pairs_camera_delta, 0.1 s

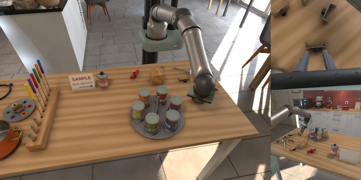R 323 50 830, 25 33 91, 88 32 -36, 36. Base. Camera 667, -2 -71 -70

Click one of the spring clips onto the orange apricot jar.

position x=+0 y=+3 z=+4 rotation rx=-0.1 ry=+0.0 rz=+0.0 | base forward=+0 left=+0 turn_left=+0.0
